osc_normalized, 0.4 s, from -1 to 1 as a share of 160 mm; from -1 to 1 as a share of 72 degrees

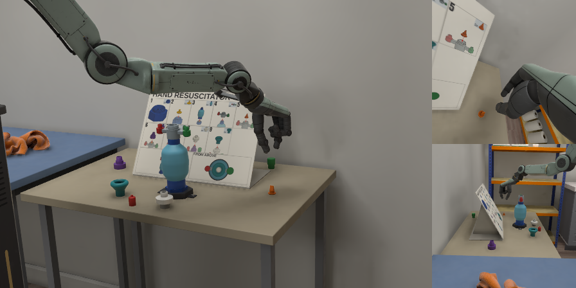R 588 -470 911, 8 -4 -100, 88 -47 9, 9, tips 20 36 149, 21 76 150, 8 53 90, -13 49 80. Base. Camera -890 -992 1328, 87 42 -25, 42 -91 -4

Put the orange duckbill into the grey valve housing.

[-0.002, 0.001, -0.267, 0.000, 0.000, 0.000, 0.85, 0.000, 0.000, 0.000, 0.000, 0.000, 0.000, 0.000, 0.000, 0.000, 0.000, 0.000, 0.000, 0.000, 0.000, 0.000]
